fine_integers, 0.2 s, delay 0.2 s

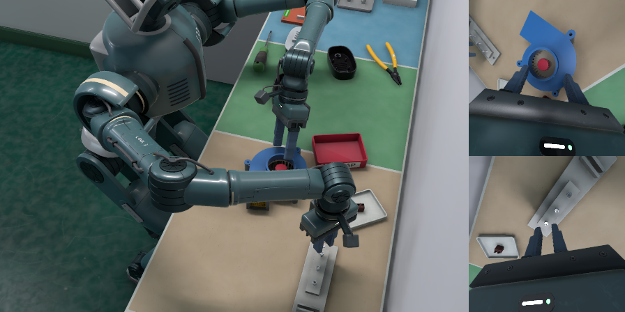R 575 -236 71, 0 -2 -100, -53 -85 1, 20. L 398 -40 98, 6 -44 -89, -62 68 -38, 70. Base. Camera 685 -856 1062, -30 58 -76, 90 44 -2
57514,-23608,7148,30058,-8588,74,2012,39815,-4008,9807,9978,-27925,6843,6954,0,0,0

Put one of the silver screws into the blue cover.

57667,-23521,6889,30082,-8591,146,2012,39171,-1513,10185,15439,-20107,9791,6153,-5,-4,0
